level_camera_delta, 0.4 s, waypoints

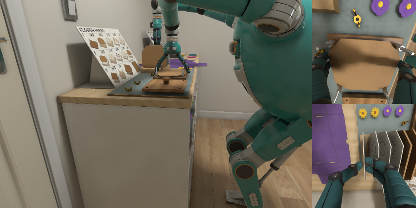R 12 52 1269, 0 100 1, -23 1 -97, 4, tips 0 -11 145, 12 10 147, -12 10 147. L 78 179 989, -1 100 -4, 97 0 -22, 126, tips 0 84 140, 12 -84 141, -12 -84 141. Base. Camera 1016, -1 34 94, 100 4 0

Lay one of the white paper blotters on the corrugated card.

R500500500500500500496t500504500i500496499m500496499 L501487500500500500500t500506496i500495496m500494496 B500500500
